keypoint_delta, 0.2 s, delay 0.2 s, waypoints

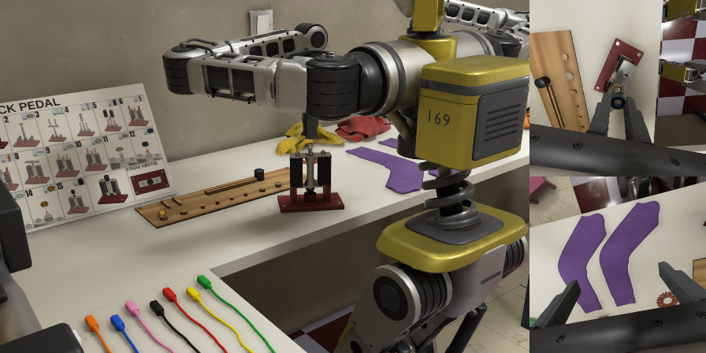R 383 295 1378, 0 100 0, -82 0 -57, 110. L 93 346 1187, 0 100 0, 29 0 -96, 19. Base. Camera 1347, -1 36 93, 100 3 0

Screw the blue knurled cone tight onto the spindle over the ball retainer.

R500500500 L500500500494501518505500483 B500500500
